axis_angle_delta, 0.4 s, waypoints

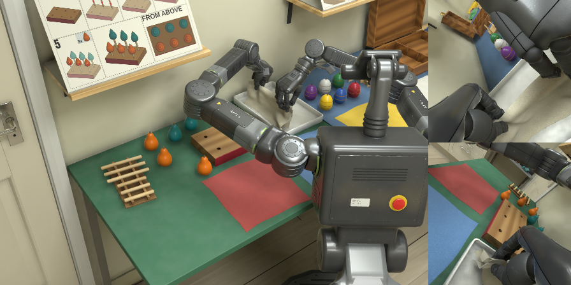R 485 184 91, -3 5 -100, -59 81 6, 0, tips 16 39 123, 21 54 127, 5 55 125, -13 48 122, -28 49 109. L 621 282 92, 16 16 -97, -60 80 3, 0, tips 14 -39 125, 21 -51 126, 3 -47 126, -13 -47 122, -28 -49 109. Base. Camera -971 414 1083, 78 2 -62, 2 -100 0

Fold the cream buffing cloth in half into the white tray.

right position: 1.3 -1.7 -1.4; rotation: 0.74 0.68 0.01 2.3; gripper: 0.0; thumb: 0.5 3.5 -1.9; index: -0.3 -2.6 -1.2; middle: -0.1 -1.1 -0.5; ring: 0.0 -0.1 0.0; little: 0.0 0.0 0.0
left position: 1.3 -1.6 -1.5; rotation: 0.59 0.77 0.25 1.9; thumb: 0.7 -4.2 -2.3; index: -0.2 2.4 -1.1; middle: 0.3 1.2 -0.6; ring: 0.0 0.0 0.0; little: 0.0 0.0 0.0
base: 0.0 0.0 0.0
